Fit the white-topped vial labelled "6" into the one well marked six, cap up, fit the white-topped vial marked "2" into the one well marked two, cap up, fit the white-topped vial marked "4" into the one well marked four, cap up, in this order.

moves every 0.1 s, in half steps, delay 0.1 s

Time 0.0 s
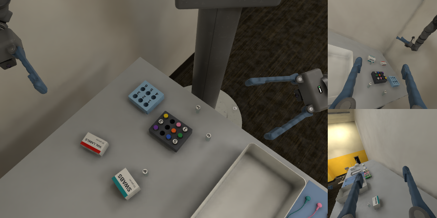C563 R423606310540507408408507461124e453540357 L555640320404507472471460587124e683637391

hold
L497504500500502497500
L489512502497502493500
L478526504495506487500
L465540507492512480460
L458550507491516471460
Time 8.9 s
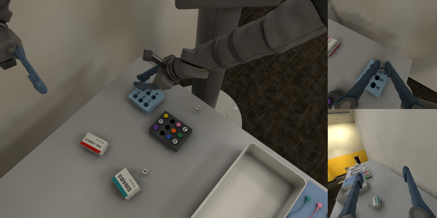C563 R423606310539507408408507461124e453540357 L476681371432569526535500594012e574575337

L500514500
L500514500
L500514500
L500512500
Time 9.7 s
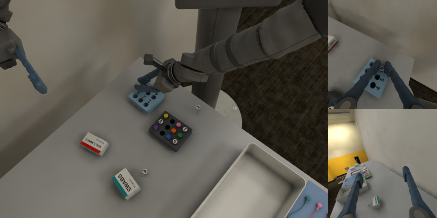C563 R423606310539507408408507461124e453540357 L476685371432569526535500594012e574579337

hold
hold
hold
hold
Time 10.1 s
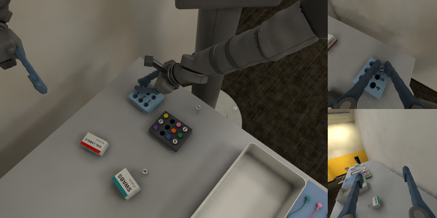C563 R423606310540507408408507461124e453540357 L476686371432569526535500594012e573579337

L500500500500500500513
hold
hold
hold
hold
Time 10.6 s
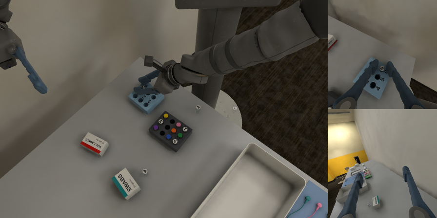C563 R423606310539507408408507461124e453540357 L476686371432569526535500594025e573579337

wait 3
L507488497
L515476493
L540464482500498500500
L568458470500496500508
L596460458500492500500
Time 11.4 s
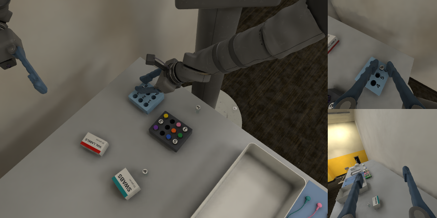C563 R423606310540507408408507461124e453540357 L479682369432569525535500594025e579574336

L614466451501490498500
L621478446501490498500
L625486444501490498500
L625496444501488498500
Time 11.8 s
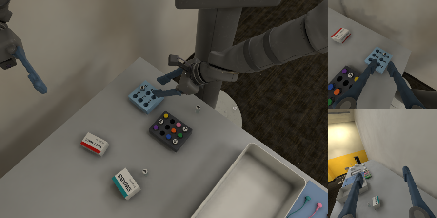C563 R423606310540507408408507461124e453540357 L497677361431569521529500596033e598569333

L623500445500490500500
L610506453500492500500
L594510461
L567512471
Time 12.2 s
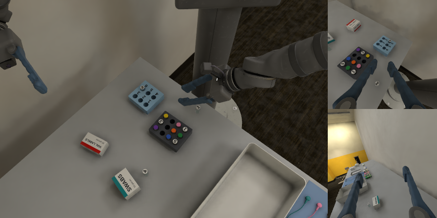C563 R423606310540507408408507461124e453540357 L517677352430569517524500597033e622572332

L543510481501498498500
L523510489
L511508495
hold
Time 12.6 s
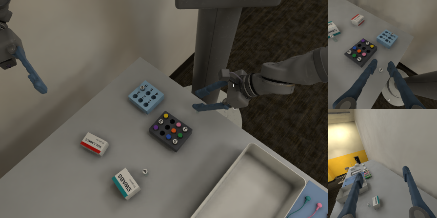C563 R423606310540507408408507461124e453540357 L524679349430569517523500597033e630576333

hold
hold
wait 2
L494510501
L490522503
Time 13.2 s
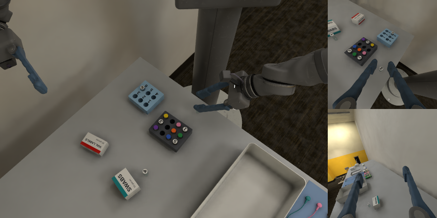C563 R423606310539507408408507461124e453540357 L524679349430569517523500597033e630576333

L489534502
L492538501
L494534501
L496526502
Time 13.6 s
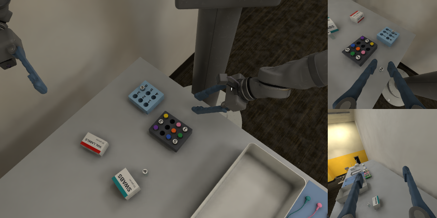C563 R423606310539507408408507461124e453540357 L523684349430569517523500597033e626580332

L498516499
hold
hold
L500502500
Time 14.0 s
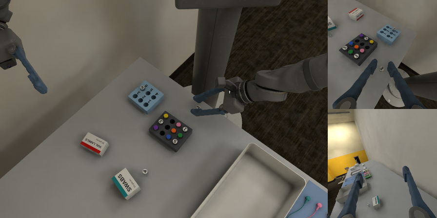C563 R423606310540507408408507461124e453540357 L523687350430569517523500597033e626582331

L500500500500500500466
L500500500
hold
hold
hold
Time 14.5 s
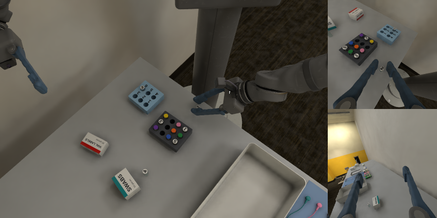C563 R423606310540507408408507461124e453540357 L523687349430569517523500597013e626582331

hold
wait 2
L496488502
L488476504
L463458508
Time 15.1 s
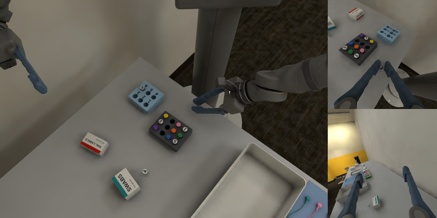C563 R423606310539507408408507461124e453540357 L522686350430569517523500597012e625580331

L436448514500502500500
L408446518500504500500
L388450523500506500500
L375462524499506502500
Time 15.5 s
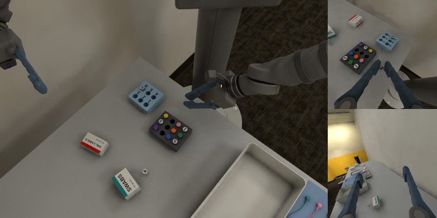C563 R423606310539507408408507461124e453540357 L512678352430570518524500597012e612572331

L370472528499506502500
L368482527499504502500
L373490527500504500500
L385498524
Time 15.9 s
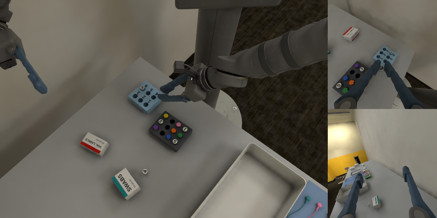C563 R423606310539507408408507461124e453540356 L491674356431570520527500596012e592570333

L405504521499502502500
L432508513
L457512509
L478510504
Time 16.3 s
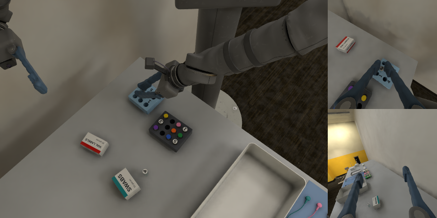C563 R423606310539507408408507461124e453540357 L476675359431570521529500596012e580573335

L490508503
L497504500500500500500
hold
hold
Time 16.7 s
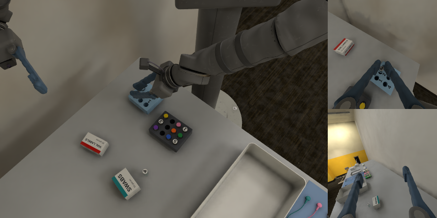C563 R423606310539507408408507461124e453540357 L474676359431569520529500596012e579574336

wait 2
L500504500
L501508498
L501512498
L501512498
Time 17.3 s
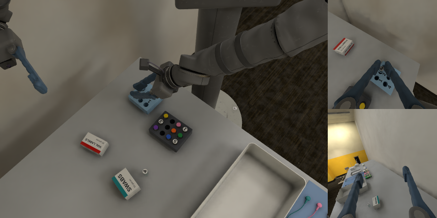C563 R423606310539507408408507461124e453540357 L474677359431569521529500596012e579575335

L500514500
L500514500
L502514501
L500514500
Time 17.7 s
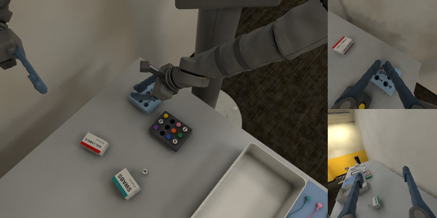C563 R423606310539507408408507461124e453540357 L474679359431569521529500596012e579577335

L500514500
L500514500
L500512500
L500514500
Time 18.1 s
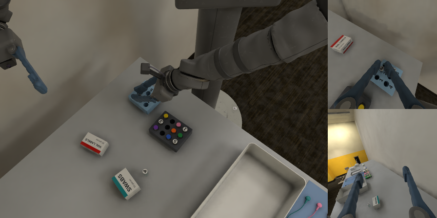C563 R423606310539507408408507461124e453540357 L474681359431569521529500596012e578578335

L500514500
L500514500
L500512500
L500512500
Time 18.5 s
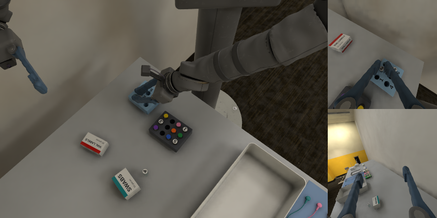C563 R423606310539507408408507461124e453540357 L474683359431569521529500596012e578580335

L500514500
L500514500
L500512500
hold
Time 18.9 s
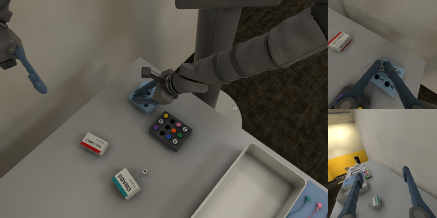C563 R423606310539507408408507461124e453540357 L474686359431569521529500596012e578582335

hold
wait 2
L500500500500500500514
hold
hold
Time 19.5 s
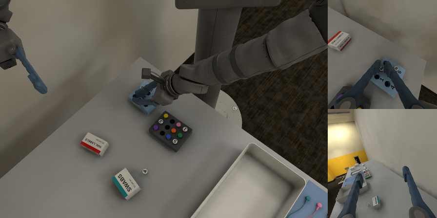C563 R423606310540507408408507461124e453540357 L474686359431569521529500596012e578582335

hold
hold
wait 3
L500488493
L503476482
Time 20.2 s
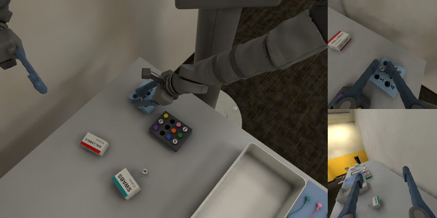C563 R423606310539507408408507461124e453540357 L474686359431569521529500596026e578582335

L506464450500492500500
L511460419500484500508
L511460390500472503500
L514468377500462503500
